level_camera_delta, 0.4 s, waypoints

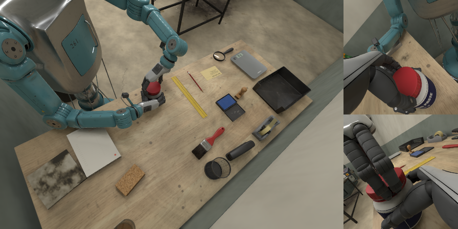R -7 675 457, 6 39 92, 100 0 -7, 87, tips 15 -9 124, 21 93 125, 4 93 125. L -10 617 462, 0 100 0, 75 0 66, 72, tips 15 -5 124, 21 -91 125, 5 -92 125. Camera 723, 12 88 45, 99 -13 0

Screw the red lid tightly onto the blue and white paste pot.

R500500500500500500484t502546502i499466497m501483498 L500501499500497500506t500503500i500496500m500497500
